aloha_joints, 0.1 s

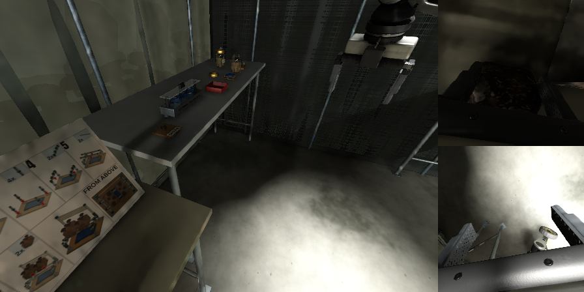R joints 132 59 -120 75 97 -98 -115, 481 -463 352, 11 -16 -98, -82 -57 0, 110. L joints 79 118 -103 129 -105 67 65, 204 463 87, 4 5 -100, 77 -64 0, 80. Torso joints 370. Base. Camera 125 -20 517, 78 -18 -60, -23 -97 0
[1.381, 2.056, -1.806, 2.258, -1.824, 1.174, 1.132, 0.73, 2.308, 1.033, -2.096, 1.304, 1.699, -1.713, -1.999, 1.00, 0.370, 0.000, 0.000, 0.000]

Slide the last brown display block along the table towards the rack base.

[1.386, 2.064, -1.747, 2.252, -1.768, 1.231, 1.102, 0.73, 2.308, 1.033, -2.096, 1.304, 1.699, -1.713, -1.999, 1.00, 0.370, 0.000, 0.000, 0.000]
